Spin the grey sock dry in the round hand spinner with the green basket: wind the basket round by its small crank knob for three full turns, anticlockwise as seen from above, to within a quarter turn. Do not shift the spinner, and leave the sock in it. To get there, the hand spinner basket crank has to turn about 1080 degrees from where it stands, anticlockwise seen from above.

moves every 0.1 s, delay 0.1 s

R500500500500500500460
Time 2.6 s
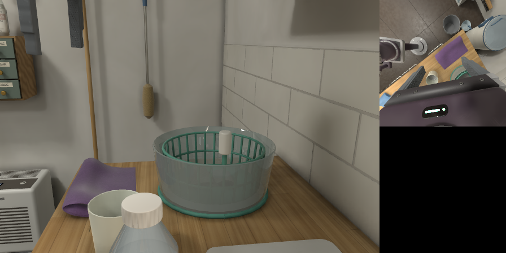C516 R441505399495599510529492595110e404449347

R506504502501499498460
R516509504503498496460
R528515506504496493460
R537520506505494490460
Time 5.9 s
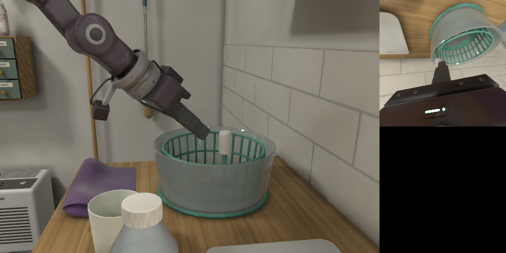C516 R512544388563566540446500584000e427455348

R529500499501502499500
R534499505501501498500
R540499511501500498500
R544499518501499498500
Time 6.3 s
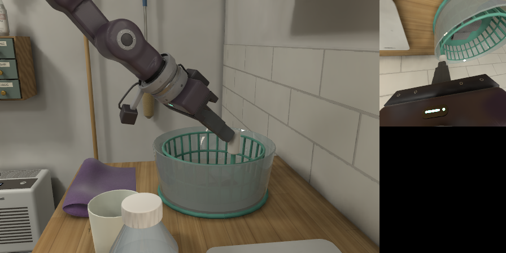C516 R524544388565565540448499585000e436459349

R545499527501497497500
R540499536502496497500
R533499543502495497500
R525498549502494497500
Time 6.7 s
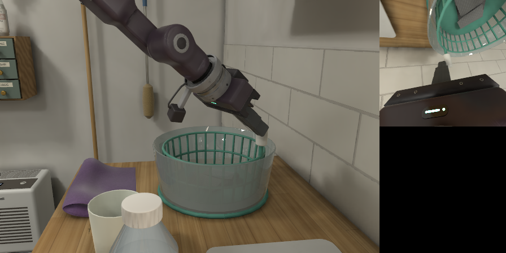C516 R542544399565563543445499583000e449469352

R516499554502493497500
R506499555501492498500
R497499556501492498500
R486499554501492498500
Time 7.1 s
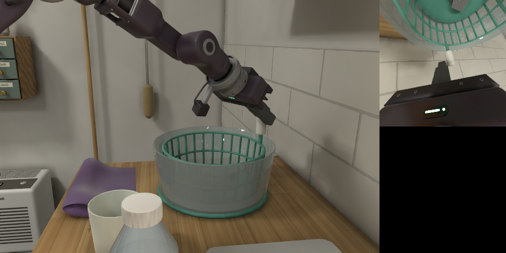C516 R549544420562561550437500578000e457480360

R477499551501492499500
R468499546501491500500
R461500539500491500500
R454500530500492500500
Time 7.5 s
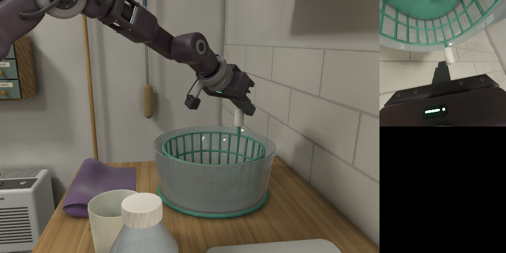C516 R540544441556560558428500570000e454483370

R451500521499493501500
R449500511499494502500
R447500502499495502500
R448501491498497502500
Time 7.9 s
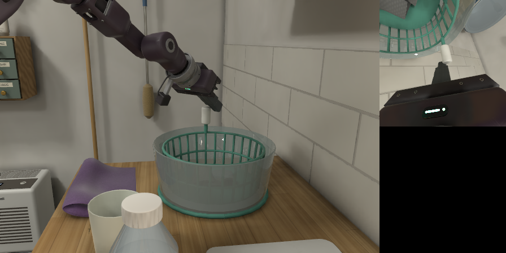C516 R520544450549560562422500562000e443475374

R450501481497498502500
R455501471497499502500
R460501463497501502500
R467502456497503503500
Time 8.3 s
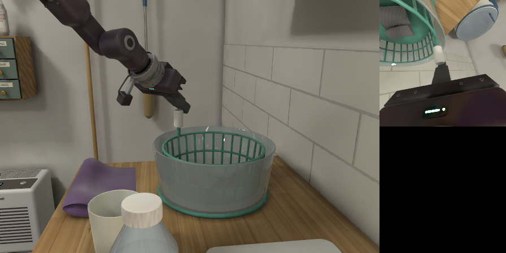C516 R499544442547563562420500560000e429464370

R475502451497505503500
R485502446498508503500
R494501444498510502500
R505501445498511502500
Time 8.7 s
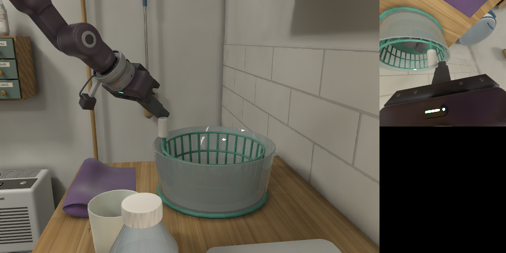C516 R489544422549566557425499566000e419456361

R513501446498511501500
R520501452499511501500
R525501459499510501500
R527501469499508500500
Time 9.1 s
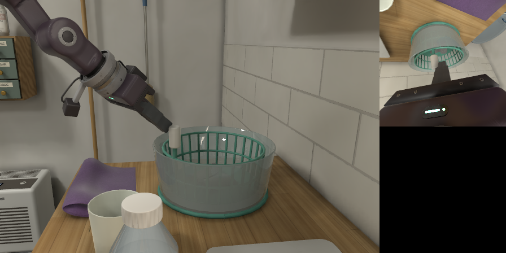C516 R493544401556567548436499576000e417453353

R527500476500507499500
R523500483500505499500
R519499488500504499500
R514500492500503500500
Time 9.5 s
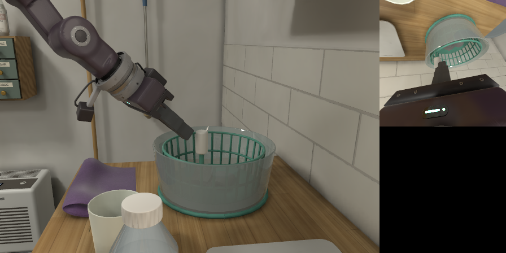C516 R504544390561567543443499582000e423454350

R510500495
R505500498
R502499500
hold
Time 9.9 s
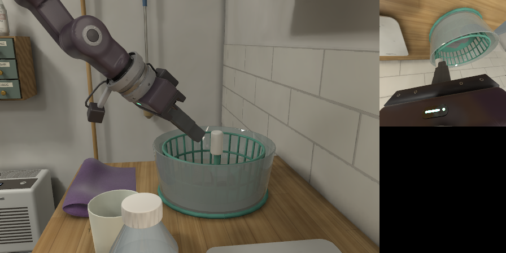C516 R508544388562567541445499584000e425455350

hold
R508499498500501499500
R518499496500502498500
R529499497500503498500
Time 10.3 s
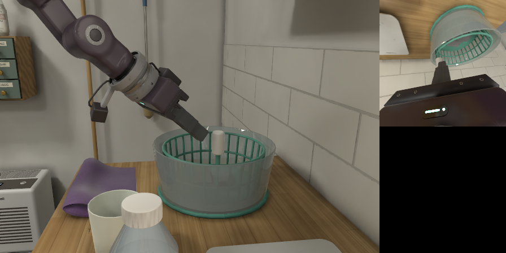C516 R511544388563566540446500584000e426455350

R538499499501503498500
R546500506501501498500
R550499514501499497500
R549499524502498497500
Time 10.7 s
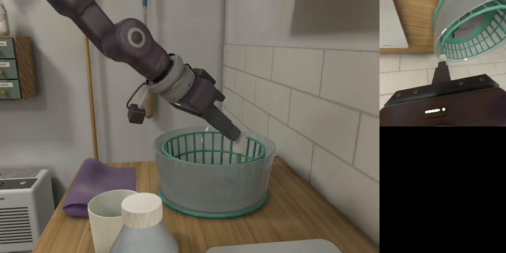C516 R528544389565565540448500585000e436460351

R545499533502497497500
R537499541502495497500
R530499548502494497500
R520499553502493497500
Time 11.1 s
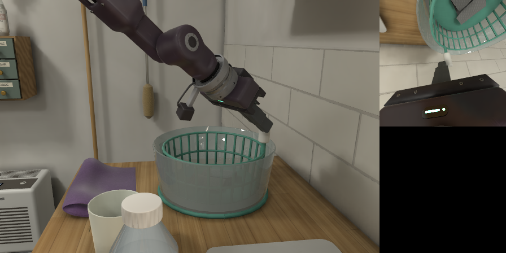C516 R545544405565562545443500582000e450470354

R510499556501492498500
R499499558501492498500
R489499555501492498500
R478499553501491499500
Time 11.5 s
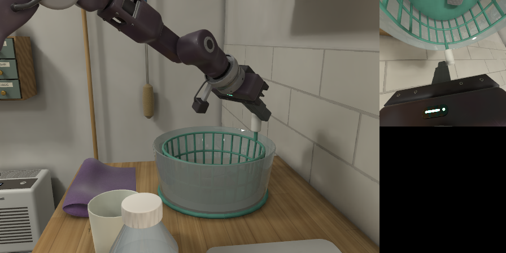C516 R548544428561560552435500576000e456480362

R469499549501491500500
R461500540500492500500
R454500533500492500500
R450500522500493501500
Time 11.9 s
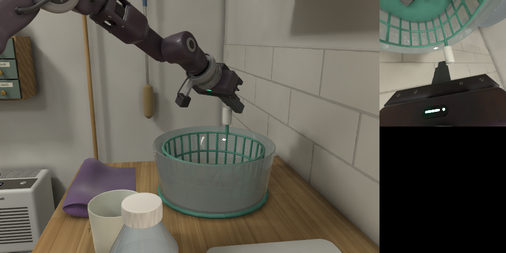C516 R534543446554560559426501567000e452481371

R447501513499494501500
R446501501498495501500
R446501491498496502500
R449501480498498503500
